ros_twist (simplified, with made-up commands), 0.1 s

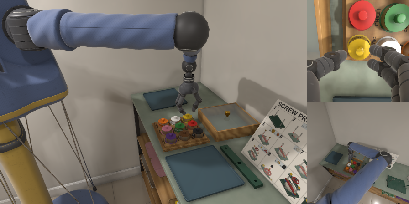R 715 -419 100, 1 0 -100, -90 44 0, 40, tips 0 -32 177, 15 31 178, -15 31 178. Camera -100 -1162 749, 53 70 -47, 77 -63 -6

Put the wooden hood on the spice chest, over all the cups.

twist: {linear: {x: 0.097, y: -0.119, z: 0.136}, angular: {x: 0.00, y: 0.00, z: 0.00}}
gripper: {position: 0.040}
thumb: {thumb_x: 0.000, thumb_y: 0.000, thumb_z: 0.000}
index: {index_x: 0.000, index_y: 0.000, index_z: 0.000}
middle: {middle_x: 0.000, middle_y: 0.000, middle_z: 0.000}
